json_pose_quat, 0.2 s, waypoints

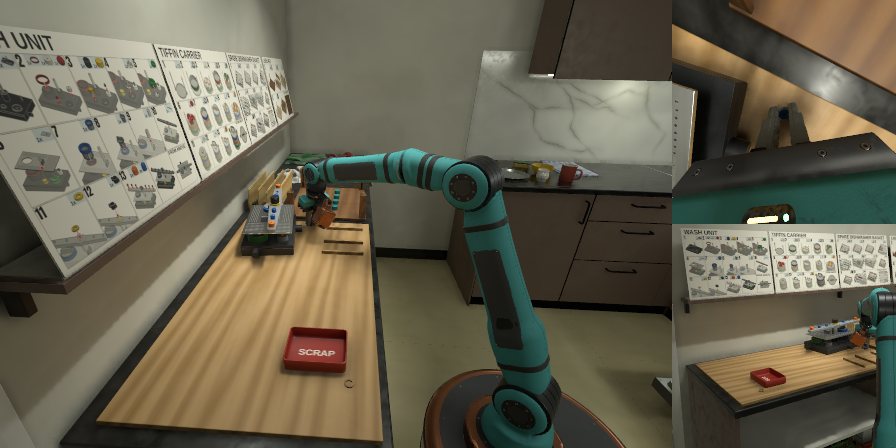R 687 -573 29, 15 -20 -97, -81 -59 0, 14. Camera 574 646 579, 1 -91 -42, -100 -2 2
{"arm": {"position": [0.687, -0.573, 0.029], "rotation": [0.057, 0.884, -0.451, 0.112], "gripper": 0.014}}

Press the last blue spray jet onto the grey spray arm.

{"arm": {"position": [0.687, -0.572, 0.031], "gripper": 0.007}}
